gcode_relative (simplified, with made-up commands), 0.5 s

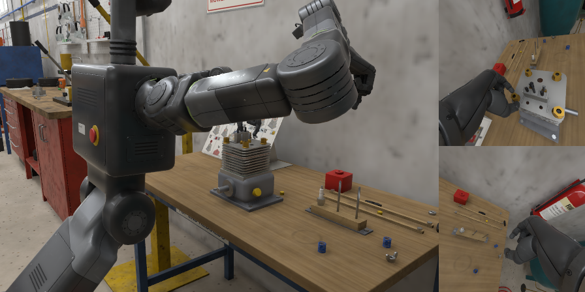R 413 -379 1113, 0 0 -100, 97 -25 0, 14, tips 14 27 124, 15 68 125, 7 43 74, -10 40 66, -22 39 59. L 468 36 970, -19 -17 -97, -67 74 0, 13, tips 15 -28 124, 15 -67 125, 7 -44 65, -10 -42 57, -23 -41 52. Base. Camera -352 -892 1233, 58 78 -24, 80 -60 -1

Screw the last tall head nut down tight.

T1 G91 G1 X-0.3 Y-0.2 Z0.1
T2 G91 G1 X-1.9 Y-0.1 Z0.4 A0.4 B-0.2 C49.2 S6.7
T2 M100 (thumb) -0.1 -4.4 0.0
T2 M100 (index) -0.2 4.6 -0.5
T2 M100 (middle) 0.0 0.4 6.4
T2 M100 (ring) -0.2 1.2 6.8
T2 M100 (little) 1.1 2.7 4.7
